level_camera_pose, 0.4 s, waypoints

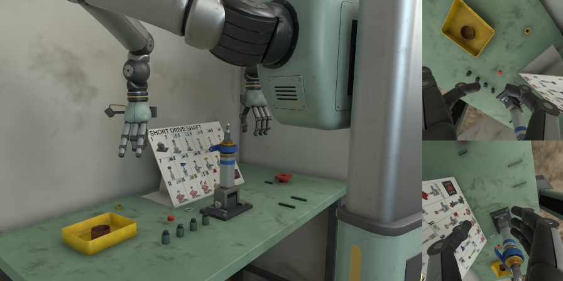R 156 158 1226, 1 100 0, 56 -1 -83, 72, tips 0 -49 145, 23 41 147, 0 41 147, -23 41 147. L -211 190 972, 1 100 0, 5 0 100, 39, tips 0 30 129, 23 -103 129, 0 -28 131, -23 -103 129. Base. Camera 423, 0 16 99, 100 0 0
R539539556501600500556499417072t500500500i500500500m500500500r500500500 L447548493501600500505500600039t500500500i500500500m500500500r500500500 B500500500

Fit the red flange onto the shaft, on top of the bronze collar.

R552553573501600500564500423066t500505500i500499500m500499500r500499500 L447548493501600500505500600040i500501501r500501500
